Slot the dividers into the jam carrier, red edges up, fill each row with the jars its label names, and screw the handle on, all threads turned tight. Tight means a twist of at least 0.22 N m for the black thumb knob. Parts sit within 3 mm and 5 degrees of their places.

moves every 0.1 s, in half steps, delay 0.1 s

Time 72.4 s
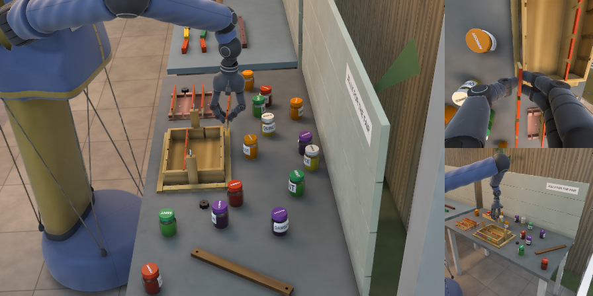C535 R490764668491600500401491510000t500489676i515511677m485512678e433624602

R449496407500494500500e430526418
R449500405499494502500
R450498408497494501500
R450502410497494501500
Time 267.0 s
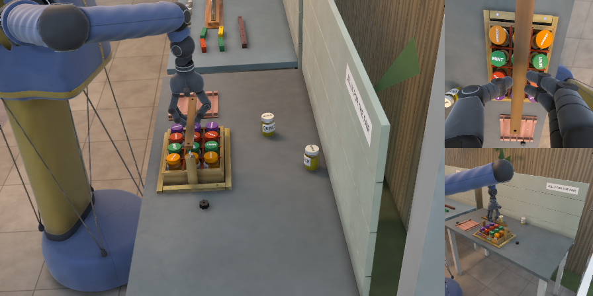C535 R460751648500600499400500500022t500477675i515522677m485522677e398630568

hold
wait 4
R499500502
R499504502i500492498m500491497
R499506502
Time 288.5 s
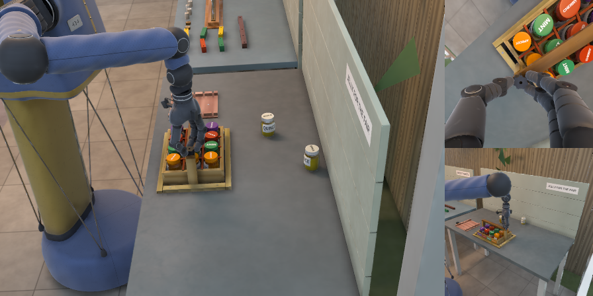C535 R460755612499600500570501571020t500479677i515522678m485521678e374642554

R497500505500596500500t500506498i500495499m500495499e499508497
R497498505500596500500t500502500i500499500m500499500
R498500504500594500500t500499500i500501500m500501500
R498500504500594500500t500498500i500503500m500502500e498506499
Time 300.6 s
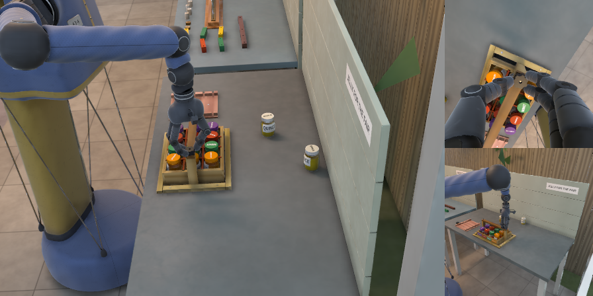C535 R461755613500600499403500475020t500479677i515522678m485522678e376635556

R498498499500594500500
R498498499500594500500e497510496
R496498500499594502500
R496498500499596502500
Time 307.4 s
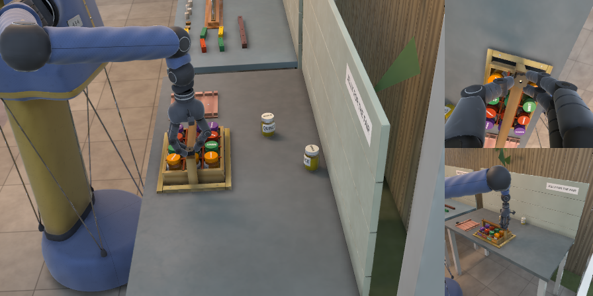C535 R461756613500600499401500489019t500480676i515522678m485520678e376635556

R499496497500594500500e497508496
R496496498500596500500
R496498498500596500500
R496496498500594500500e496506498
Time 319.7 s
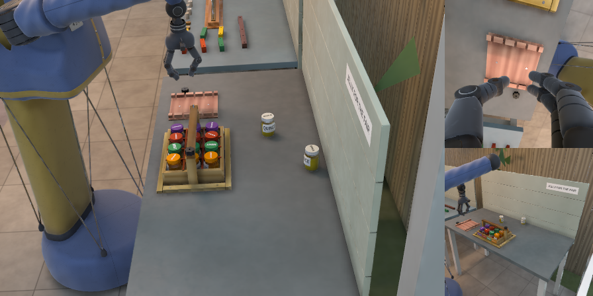C535 R450755743500600499401500488036t500470677i515528678m485529678e456627645

R492542596500520500500e534538596
R493552590501520498500e530544591
R494566579501520498500e527558579
R495576562503520499500e521566563
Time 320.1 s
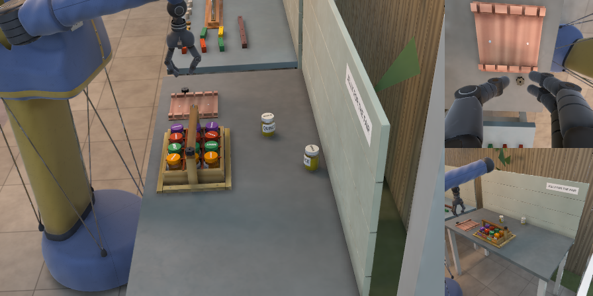C535 R448765764500600499400500503036t500470677i515528678m485529678e463635667

R496572536503516499500
R496560514501512498500
R497540501501508498500
R498520499
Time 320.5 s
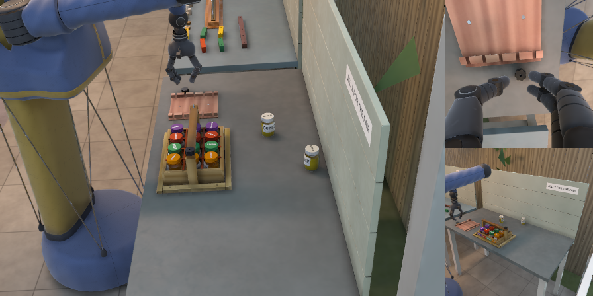C535 R447780773500600499401500516036t500470677i515529678m485529678e467648678

R500508500500502500500
hold
hold
hold
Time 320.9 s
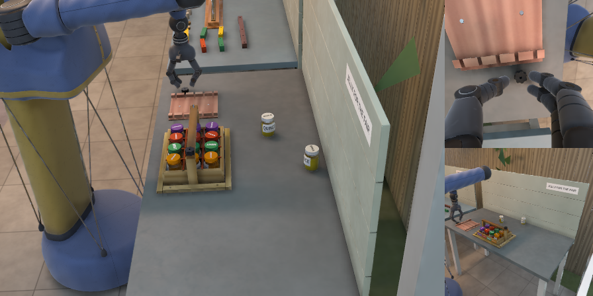C535 R447783773500600499402500518036t500470677i515529678m485529678e467651678

hold
R498500499
hold
R498500499
R498500499
hold
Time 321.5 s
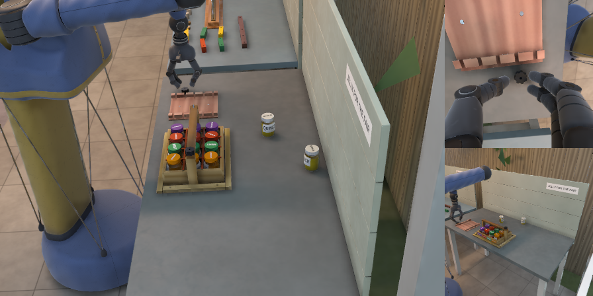C535 R447783773500600499402500518036t500470677i515529678m485529678e467651678

hold
R496510503
R496520503
R496526503
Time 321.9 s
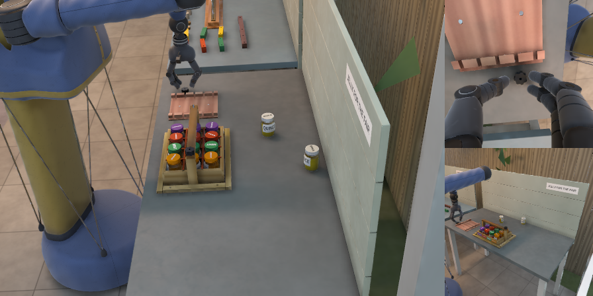C535 R447784773500600499402500518036t500470677i515529678m485529678e467651678

R497526501501500498500t500505500i500495500m500496500
R499520502m500495500
R499514502t500505500i500495500
Rt500502500i500499500m500499500
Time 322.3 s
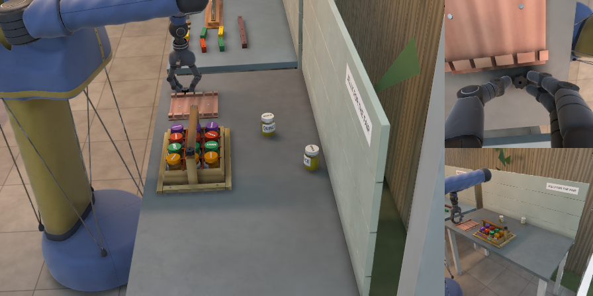C535 R447789773500600499402500518028t500475677i515525678m485525678e468655679

R498502499t500505499i500496499m500497499
Rt500509497i500493498m500494498
Rt500511496i500491497m500492497
Ri500493498m500492498
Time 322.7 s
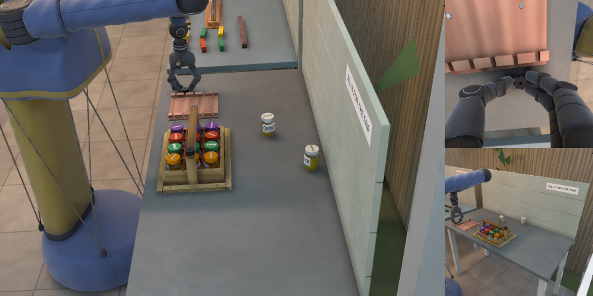C535 R447790773501600499402501518022t500478676i515522678m485523677e468656679

Ri500493498
hold
hold
R497484501500496500500
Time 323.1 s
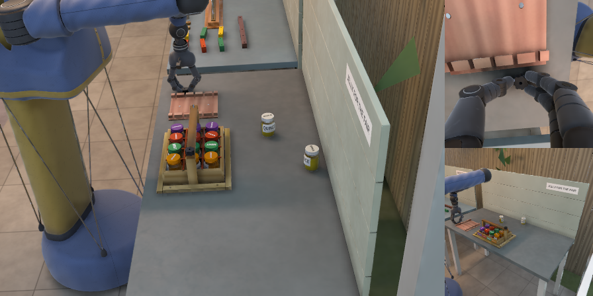C535 R446790773500600499402500518021t500479676i515521677m485522677e468656679

R498464499500488500500
R499438493500478500500e492440485
R501418485500470500500
R505414467500466500500
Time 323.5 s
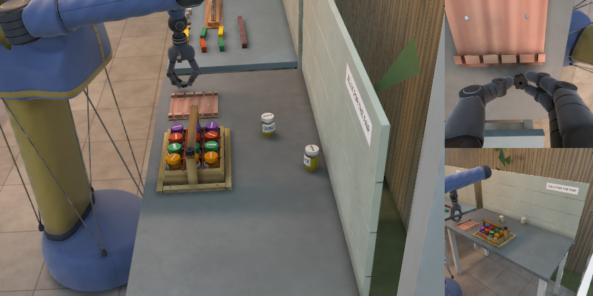C535 R447780771501600500400501506021t500479676i515521677m485522677e467649677

R507422448500464500500
R510438427499464502500
R511454417499464502500
R512468408500462500500e466456407
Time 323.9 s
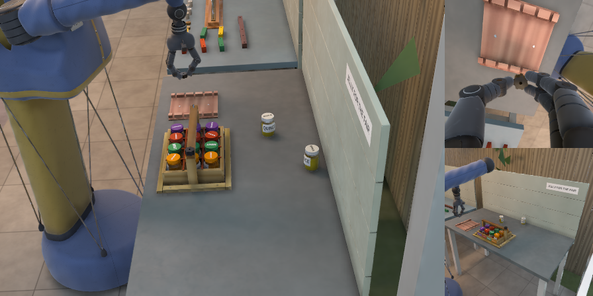C535 R449764758500600500402500479021t500479676i515521677m485522677e462634664

R511476406500462500500
R512478404497464501500
R512480404497464501500
R513480407500464500500
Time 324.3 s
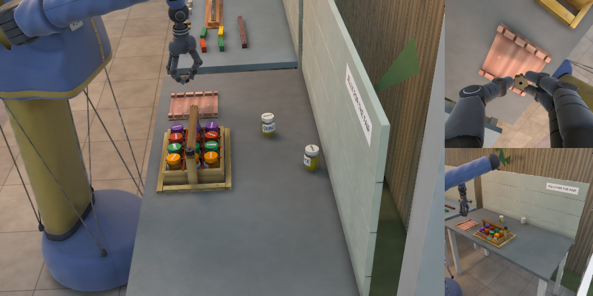C535 R452758737500600500412500452021t500479676i515521677m485522677e455626643

R513480407500464500500e450476410
R514480405498464499500e446472417
R513478407498464499500e443476418
R511480406497464501500e441480419
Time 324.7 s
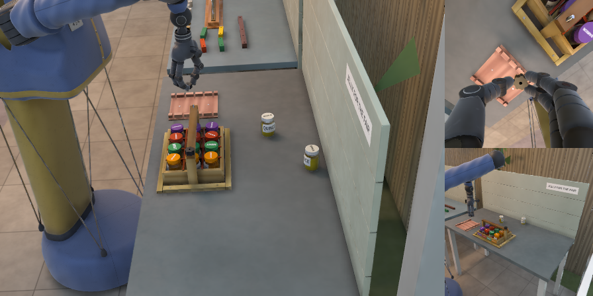C535 R456754716501600500429501430021t500479676i515521677m485522677e444620622

R514480405497462501500e439482423
R514482405498462499500e437486426
R514484409498464499500e439490432
R509496425498470499500e451496448
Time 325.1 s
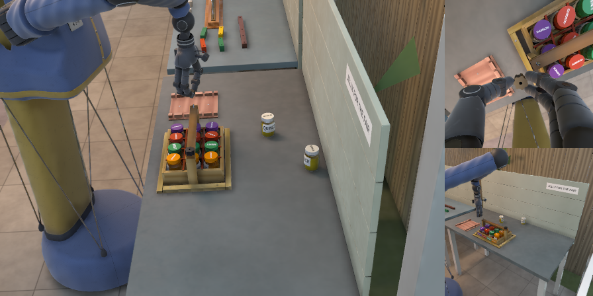C535 R460750694500600500452500412021t500479676i515521677m485522677e431617604

R509504444498478499500e466502464
R506510469497486501500e487506481
R500510491499492502500e500506496
R499506502
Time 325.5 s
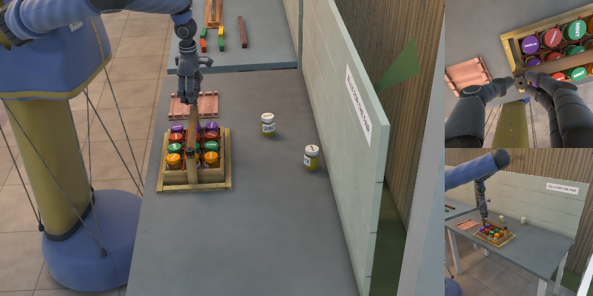C535 R461751684500600500465500406021t500479676i515521677m485522677e423617595

R499502502498500499500
hold
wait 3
R500498504
R499498506
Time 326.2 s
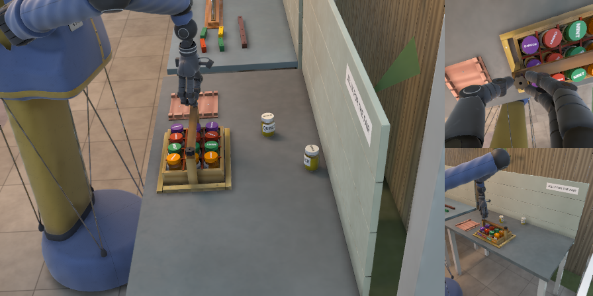C535 R461752683500600499466499406021t500479676i515521677m485522677e423617595

hold
hold
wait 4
R498502504
R500504504
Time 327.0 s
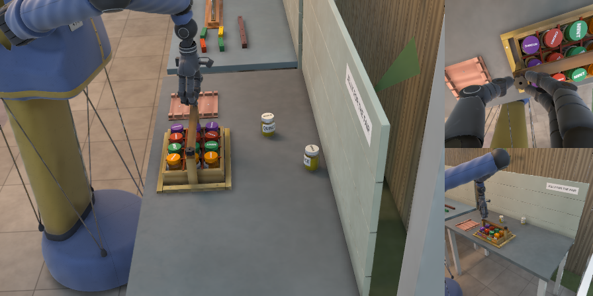C535 R462752684500600499466499406021t500479676i515521677m485522677e424617595

R500506504
R498506504
R496506503
R499504502
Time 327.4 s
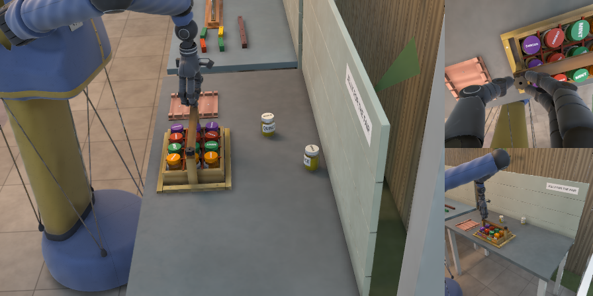C535 R462753684500600499466499406021t500479676i515521677m485522677e425618596

R501504503
R499504502
R498506504
R498510504
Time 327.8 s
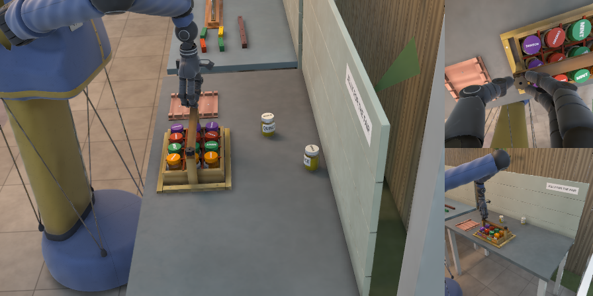C535 R462754684500600499466499406021t500479676i515521677m485522677e425619596

R499508502
hold
R499500502
hold
hold
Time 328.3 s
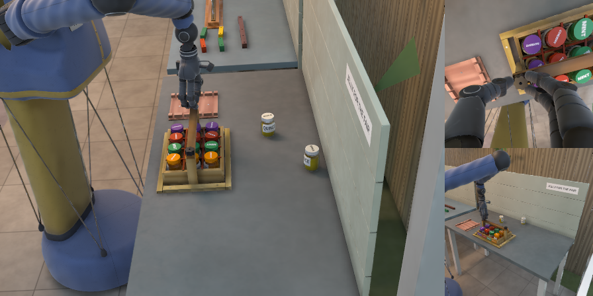C535 R462755684500600499466499406020t500479676i515521677m485522677e426620596

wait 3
R499500502500508500500
R501500503501544498500
R502500501501578498500
R502500501500590500500t500508498i500493498m500492498e501514494
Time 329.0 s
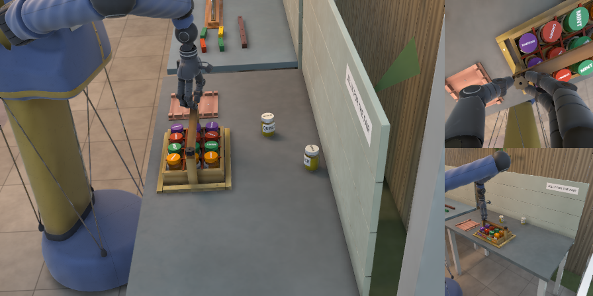C535 R462755684500600499446500416020t500479676i515521677m485522677e425621595

R502500501500594500500
R502500501498594499500e501512494
R500500500498594499500
R500500500500594500500e499514493
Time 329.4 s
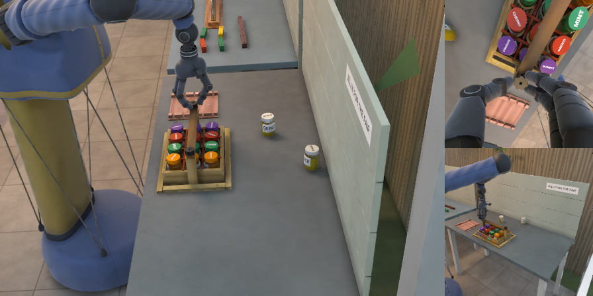C535 R462755684500600499404500471020t500479676i515521677m485523678e425624593

R500500500500594500500
R498500499498594499500e501512494
R498500499498594499500
R497500501500594500500e497512492
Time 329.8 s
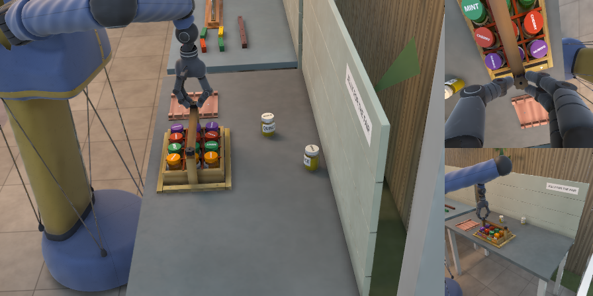C535 R462755683500600499409500541020t500479676i515521678m485523678e425627592

R497500501500594500500
R497500501498594499500
R497500501498594499500e500512496
R496500503500592500500
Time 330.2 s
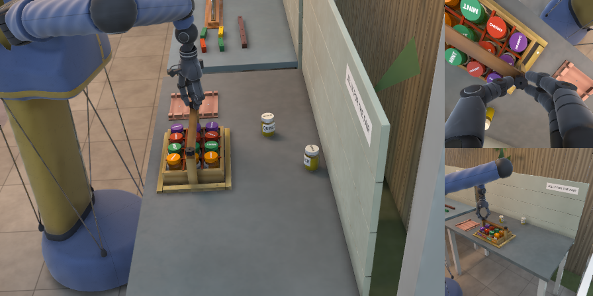C535 R461755683500600499458501591020t500479676i515521678m485523678e425630590

R496500503500592500500e499514493
R498500504500594500500
R498500504498594499500e502510496
R498500504498594499500
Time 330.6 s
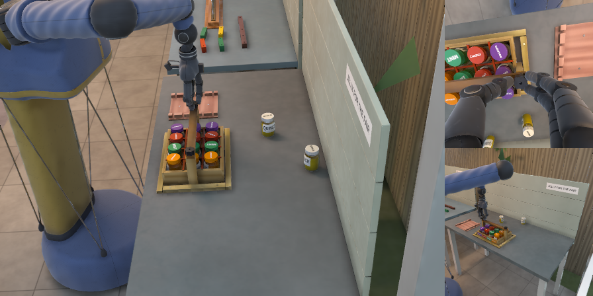C535 R461755683499600499528501596020t500479676i515521678m485522678e425633589

R498500504500594500500t500505498i500496498m500495498e499510497
R498500504500594500500t500501500i500499500m500499500
R498500504500594500500t500499500i500501500m500501500
R498500504500594500500t500498500i500503500m500503500e501514498
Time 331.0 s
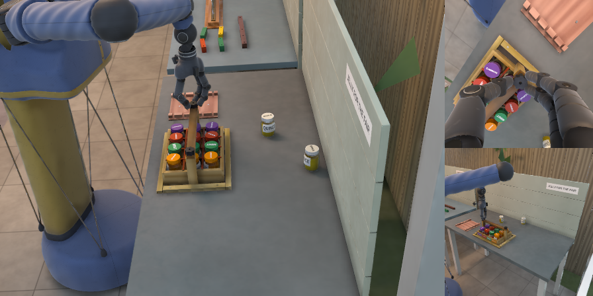C535 R460755683499600500584501554022t500477677i515521678m485523678e425635588

R500500504498588499500t500497500i500504500m500504500
R500500504498558499500t500497500i500504500m500504500
R498500504i500503500m500501500
Rt500498500
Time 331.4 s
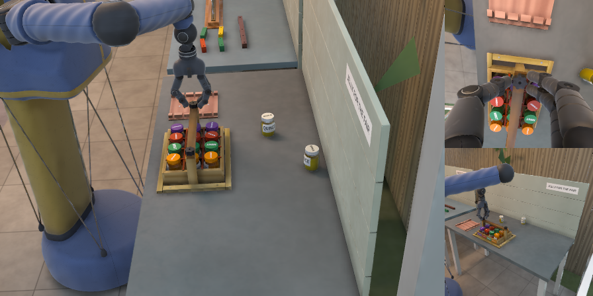C535 R461755683499600499600501505029t500474677i515525678m485527678e426637588

Rt500498500m500500501
R499500502500496500500
R499500502500464500500m500501500e499494502
R499500502500428500500
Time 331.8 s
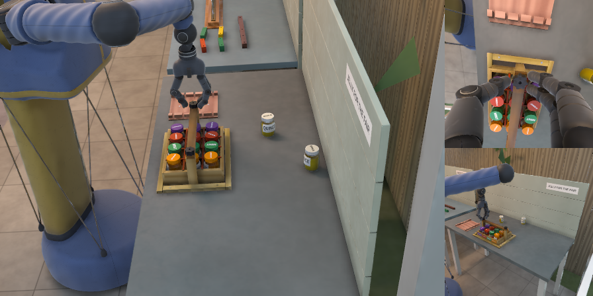C535 R460755683499600499600501509032t500472677i515526678m485527679e425637588

R499498502500410500500e497488501
R500498500500406500500
R500498500500406500500e498486504
R500500500500406500500
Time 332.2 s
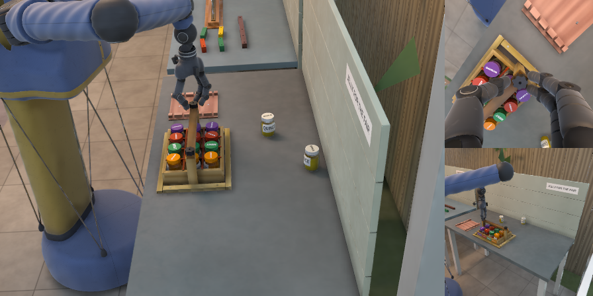C535 R461755683499600499572501570032t500472677i515526678m485527678e425635588

R501498503500406500500e500488504
R501498503500406500500
R501498503500406500500e500488504
R501500503500406500500
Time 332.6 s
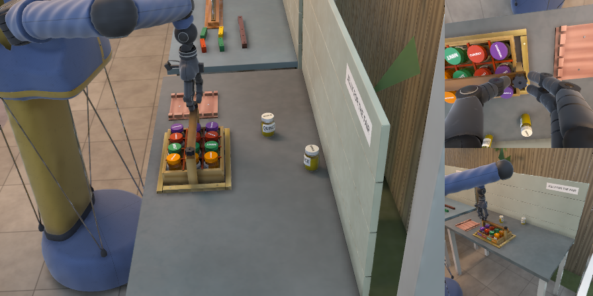C535 R461755683499600499508501600032t500472677i515526678m485527678e425632589

R501500503500406500500e499486506
R501500503500408500500
R500498504500408500500
R500498504500406500500e501486507
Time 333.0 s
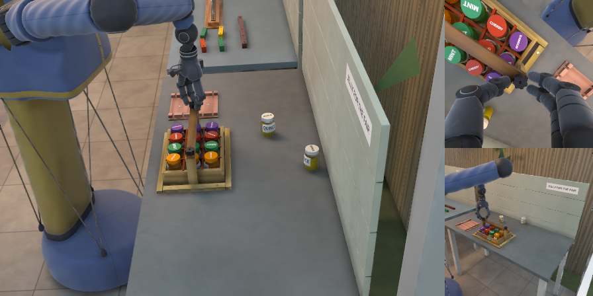C535 R462755683500600499441501581032t500472677i515526678m485527678e425629590

R500500504500406500500
R500498504500406500500e501486507
R498500504500406500500
R498500504500406500500e500488504
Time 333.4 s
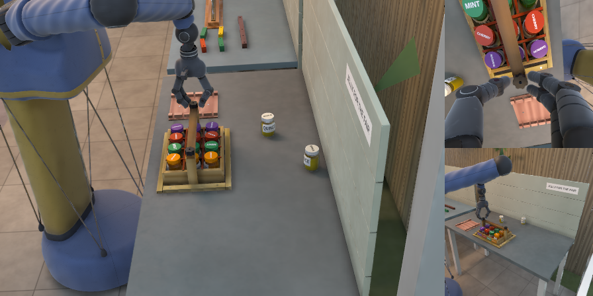C535 R462755683500600499402500522032t500472677i515526678m485527678e425626592

R498500504500406500500
R497498505500406500500e498486504
R497498505500406500500
R497498505500408500500e499486506
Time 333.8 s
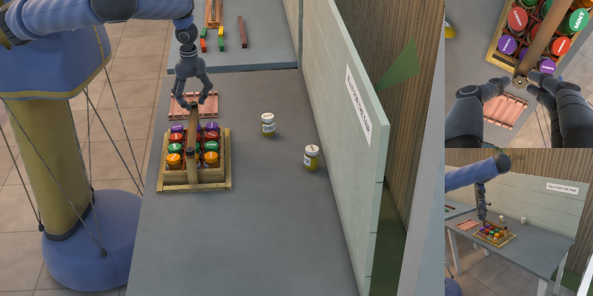C535 R462755684500600499412499452032t500472677i515526678m485527678e425624593

R498500504500408500500
R498500504500406500500e497488501
R496498503502406501500
R496498503500406500500e497484505
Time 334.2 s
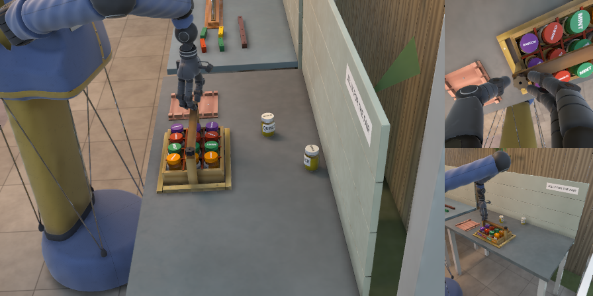C535 R461755684500600499465499406032t500472677i515526678m485527678e425621595

R496500503500406500500
R496500503500406500500e497486505
R496500503502406501500
R496498500500408500500t500505500i500497501m500496500e496488503
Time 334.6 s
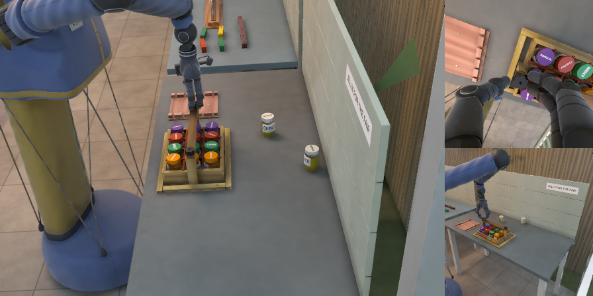C535 R461755684500600499535500406032t500472677i515526678m485527678e425618597

R496498500500408500500i500496501m500495500e497482505
R497498501500408500500t500505500i500496500m500495500
R499500502500434500500t500505500i500494500m500495500
R499500502500472500500t500505500i500494500m500501500
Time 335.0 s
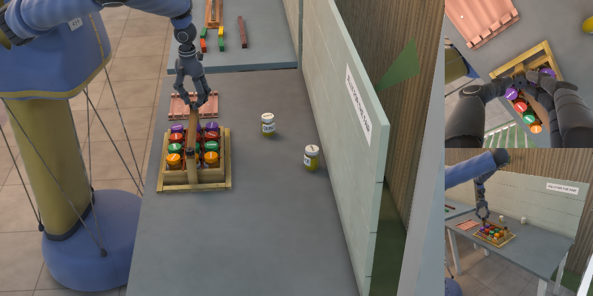C535 R461755684500600499586500449023t500477677i515523678m485523678e425614598

Rt500501500i500499500m500499500
Rt500505498i500497498m500496499
R498500504500502500500t500508496i500495497m500493498
R498500504500528500500t500508497m500494498e498502499
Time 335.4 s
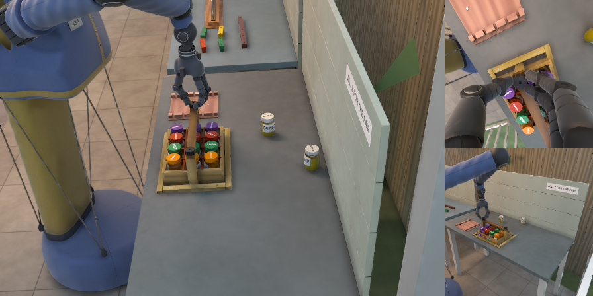C535 R461755684500600500589500455021t500478677i515522678m485522678e425614598

R500500504500566500500i500494498m500494498
R500498504500588500500m500493498
R501500503500594500500t500509497i500493498e502514492
R501500503500594500500t500510497m500492498
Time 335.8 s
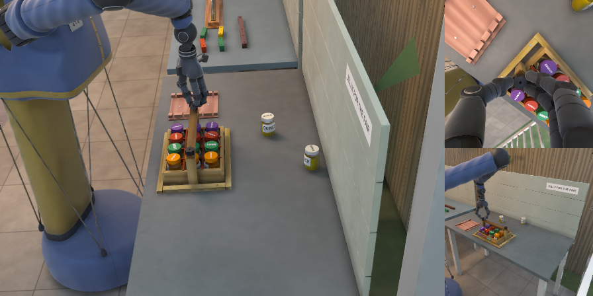C535 R461755684500600500556500417021t500478677i515521678m485522678e424616597

R501498503498594499500i500492498
R501500503498594499500e503514495
R501500503500594500500
R502500501500594500500t500510496e499514493
